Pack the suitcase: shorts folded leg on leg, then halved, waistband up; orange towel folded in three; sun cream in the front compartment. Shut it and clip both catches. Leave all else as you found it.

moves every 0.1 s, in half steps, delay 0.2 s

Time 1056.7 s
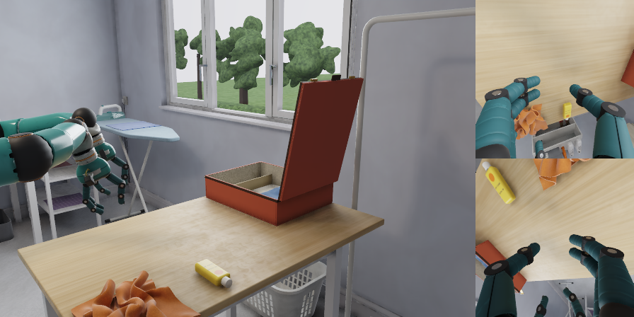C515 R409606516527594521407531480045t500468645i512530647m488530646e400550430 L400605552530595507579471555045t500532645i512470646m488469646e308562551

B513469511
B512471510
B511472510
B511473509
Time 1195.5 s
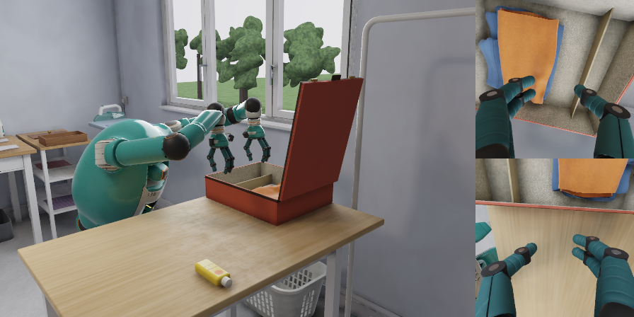C515 R480614635507600494574490433055t500463645i512536647m488535647e446577575 L518614674508599494424510565061t500540645i512462647m488462647e493575747

hold
E496497
E476484
E445463
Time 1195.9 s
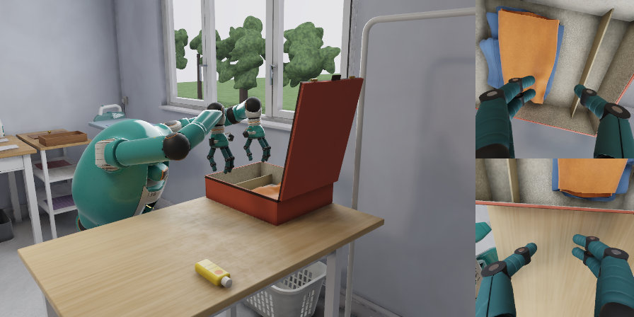C515 R480614635507600494574490433055t500463645i512536647m488535647e446577575 L518614674508599494424510565061t500540645i512462647m488462647e494575747

E414442
E397431
E400433
E424449
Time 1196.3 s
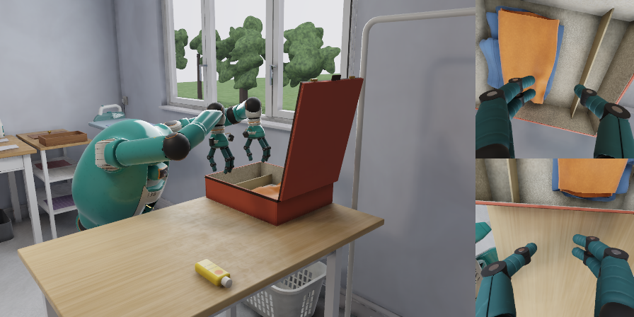C515 R480614635507600494574490433055t500463645i512536647m488535647e446577575 L518614674508599494424510565061t500540645i512462647m488462647e494575747

hold
hold
hold
hold
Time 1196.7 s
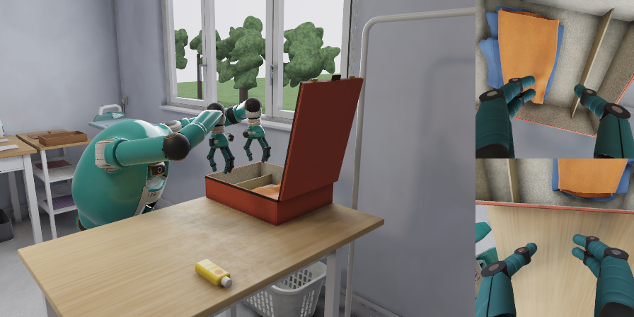C515 R480614635507600494574490433055t500463645i512536647m488535647e446577575 L518614674508599494424510565061t500540645i512462647m488462647e494575747

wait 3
Rt500497500i500502500m500503500
Rt500482501i500518501m500518501
Rt500458495i500539497m500537497
Rt500445484i500554487m500554487
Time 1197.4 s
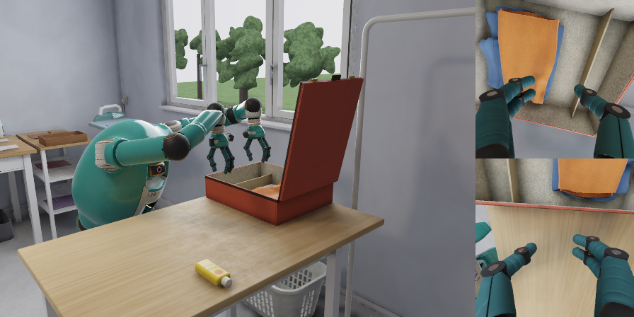C515 R480614635507600494574490433076t500452647i512546648m488546648e446577575 L518614674508599494424510565061t500540645i512462647m488462647e494575747

Rt500454480i500548481m500549481
Rt500475485i500530484
Rt500489492
Rt500495495i500505496m500505496
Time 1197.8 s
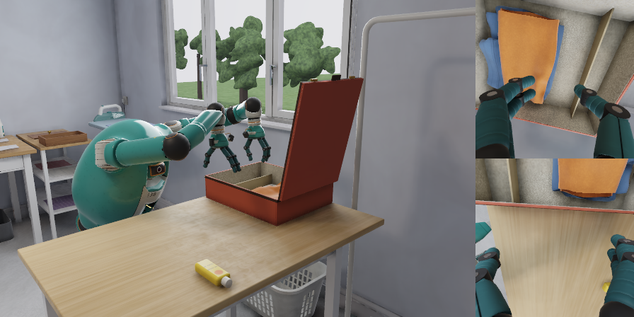C515 R480614635507600494574490433126t500405632i512600631m488599631e446577575 L518614674508599494424510565061t500540645i512462647m488462647e494575747

Rt500496495
Rt500498497
R499500496500504500500
R499498486500510500500e491490486
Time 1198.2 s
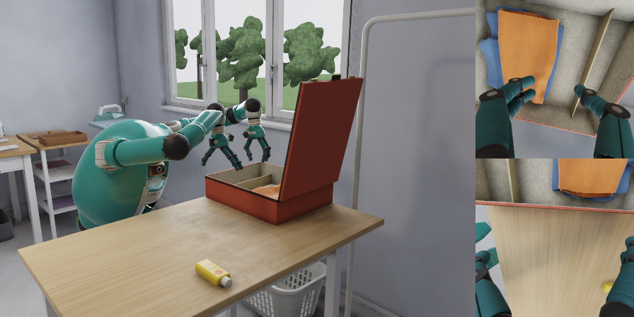C515 R480614635507600494574490433126t500399626i512602628m488602629e446577575 L518614674508599494424510565061t500540645i512462647m488462647e494575747

R497496471502518499500e481478477 Le498496501
R495494460502528499500e471472465
R493496451503534500500e467472463
R495494450503536500500e463466465
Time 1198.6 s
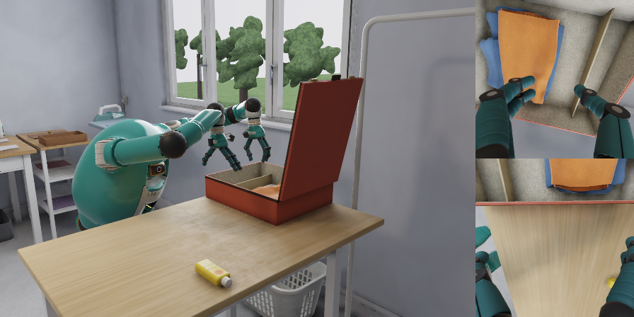C515 R480613628507600493561491421126t500399626i512602628m488602629e442574570 L518614674508599493424510565061t500540645i512462647m488462647e493575747

R495498450503536500500e461468465
R495494450502534499500e462474467
R493496451502534499500e466488468
R495500450502534499500
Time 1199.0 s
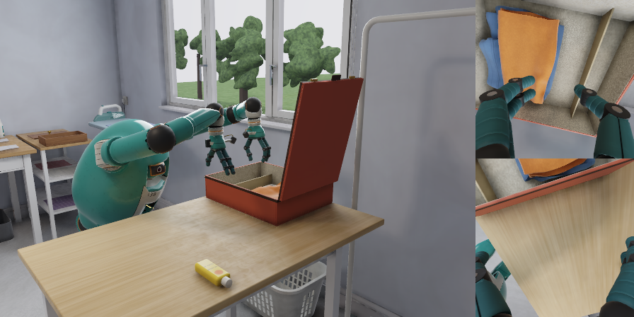C515 R478612617505600494538492408126t500399626i512602628m488602629e433567562 L518614674508599493424510565061t500540645i512462647m488462647e493574747

R495498450502536499500
R495498450503536500500
R495500450503534500500
R495500450502534499500
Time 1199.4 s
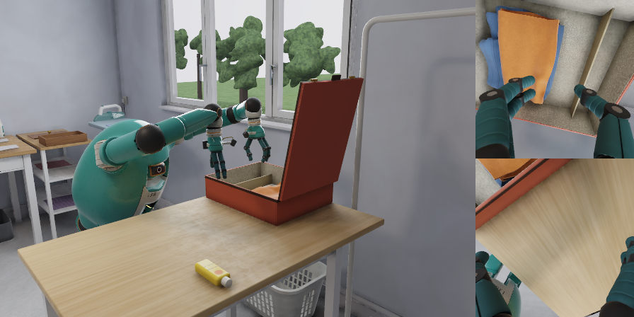C515 R477612607504600494515494401126t500399626i512602628m488602629e427567555 L518614674508599494424510565061t500540645i512462647m488462647e493575747

R495500450502534499500
R495498450502534499500
R498498450502536499500
R498500450503536500500
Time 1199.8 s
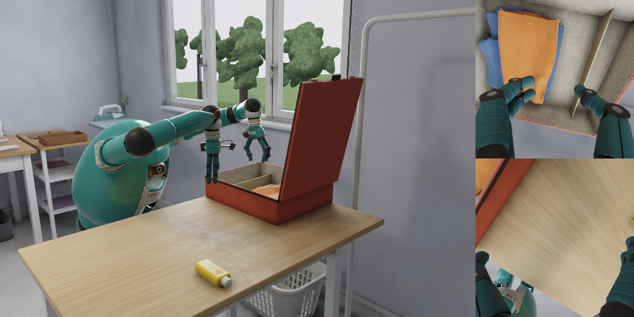C515 R476612596504600495488496401126t500399626i512602628m488602629e420568550 L518614674508599494424510565061t500540645i512462647m488462647e493575747

R495502450503534500500
R493502448500534500500e472496485
R495500447500534500500e470494486
R495500450502534499500
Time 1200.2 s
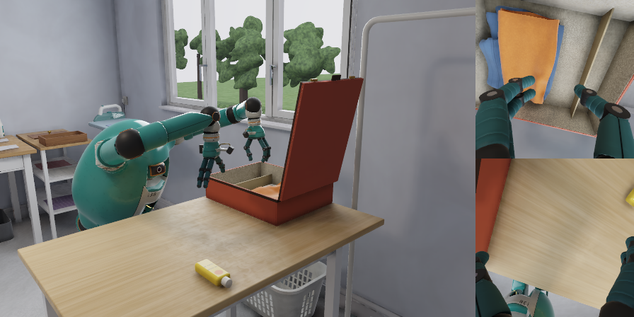C515 R475612585503600496462497408126t500399626i512602628m488602629e414568546 L518614674508599494424510565061t500540645i512462647m488462647e493575747

R495504450502536499500
R495504447501536502500
R493506448501534502500
R493506448500534500500
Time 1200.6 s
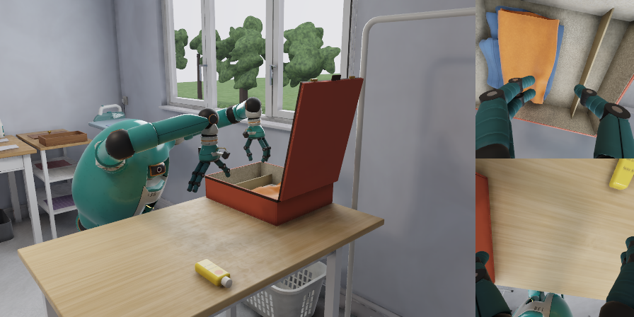C515 R474613572501600497436499423126t500399626i512602628m488602629e408569543 L518614674508599494424510565061t500540645i512462647m488462647e493575747

R493506448500534500500
R495506447500534500500
R496508449502536499500
R496508449502536499500
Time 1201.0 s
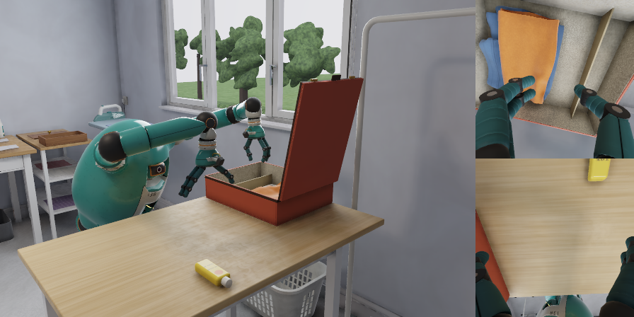C515 R472614560501600497418499443126t500399626i512602628m488602629e403570540 L518614674508599494424510565061t500540645i512462647m488462647e493575747

R496508449501534502500
R498508447501534502500
R499510449500534500500
R500510450500536500500
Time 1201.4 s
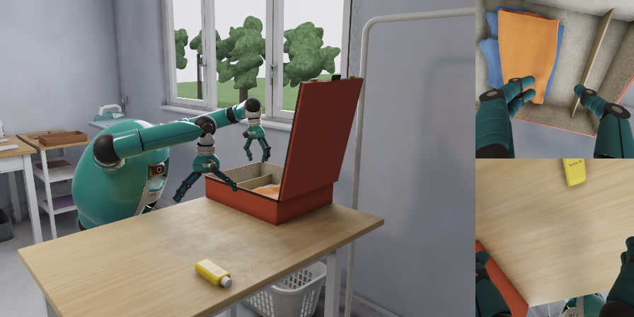C515 R472616550500600499407500464126t500399626i512602628m488602629e400571539 L518614674508599494424510565061t500540645i512462647m488462647e493575747

R500510450500536500500e494496499
R502512449500534500500
R503512451500534500500
R504516452500534500500
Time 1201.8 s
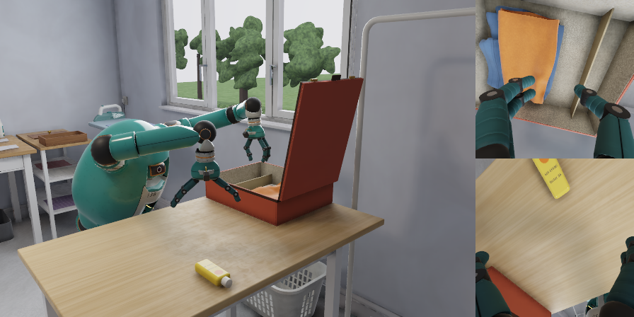C515 R472618538500600500400500493126t500399626i512602628m488602629e399571538 L518614674508599494424510565061t500540645i512462647m488462647e493575747

R506518451499534498500
R506522451499536498500
R506524451500536500500
R509528451500534500500
